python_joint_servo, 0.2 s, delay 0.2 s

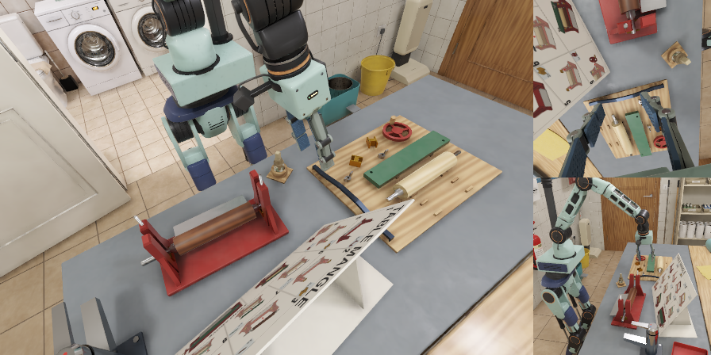R joints 1 28 -1 98 16 50 80, 555 45 1049, 8 21 -97, -100 4 -8, 66. Torso joints 427. Base. Camera 848 -196 1407, -60 27 -75, 52 85 -11
arm.servo_j([0.016, 0.492, -0.013, 1.717, 0.286, 0.874, 1.398])
arm.gripper.move(0.066)
torso.move(0.427)
base.move(0.000, 0.000, 0.000)

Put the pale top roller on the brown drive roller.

arm.servo_j([-0.186, 0.610, -0.011, 1.649, 0.198, 0.757, 1.631])
